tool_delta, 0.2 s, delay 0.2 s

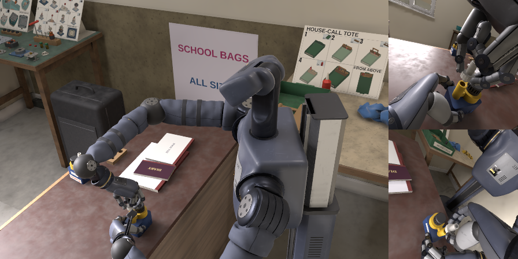R -263 949 1007, 1 100 0, 98 -1 18, 18, tips 16 29 124, 24 63 125, 6 62 125, -10 43 56, -22 41 51. L -263 1044 1010, 41 57 71, 87 0 -50, 51, tips 15 -12 124, 24 -78 125, 6 -78 125, -10 -43 56, -22 -42 51. Base. Camera 1078, -3 55 83, 100 5 0

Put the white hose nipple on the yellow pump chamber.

R500501514500500500485t501514496i499493498m500493497r500499500l501499501 L500500500500500500485t501484498i499508499m500508498r500500500l501500500 B500500500
